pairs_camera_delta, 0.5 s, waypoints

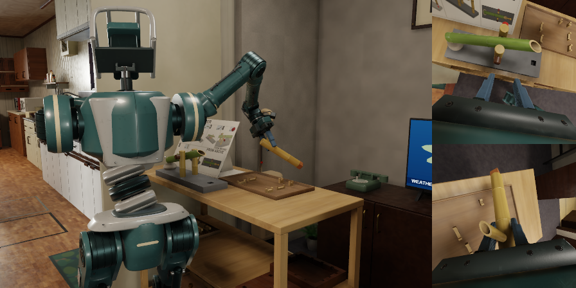R 241 10 1594, 40 88 -27, 45 -44 -77, 30. L -215 -5 1592, 45 79 41, 60 8 -80, 40. Base. Camera 433, -1 -99 -15

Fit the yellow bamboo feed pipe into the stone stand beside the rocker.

R: position x=-71 y=-27 z=-17 rotation rx=-16.3 ry=-26.2 rz=+14.8 grip=-30 | L: position x=+0 y=+0 z=+0 | base forward=+0 left=+0 turn_left=+0.0
